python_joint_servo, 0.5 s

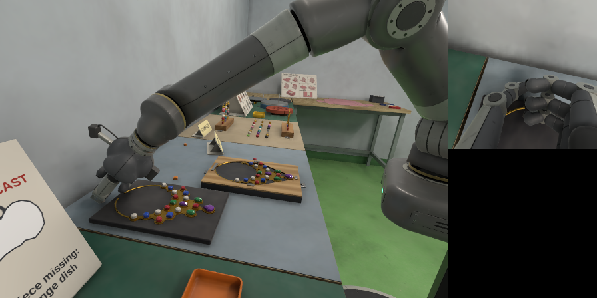R joints -61 51 -33 81 18 19 83, 729 461 832, 63 19 -76, 44 -89 14, 0, tips 0 0 176, 30 14 133, 0 15 132, -30 14 132. Torso joints 624. Base. Camera 217 747 1134, 50 -80 -33, -84 -54 5
arm.servo_j([-1.056, 0.888, -0.579, 1.420, 0.320, 0.325, 1.442])
arm.gripper.move(0.000)
arm.move_thumb(0.000, 0.000, 0.176)
arm.move_index(0.030, 0.014, 0.133)
arm.move_middle(0.000, 0.015, 0.132)
arm.move_ring(-0.030, 0.014, 0.132)
torso.move(0.624)
base.move(0.000, 0.000, 0.000)

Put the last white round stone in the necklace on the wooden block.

arm.servo_j([-1.067, 0.842, -0.600, 1.417, 0.289, 0.406, 1.418])
arm.move_thumb(0.000, -0.001, 0.176)
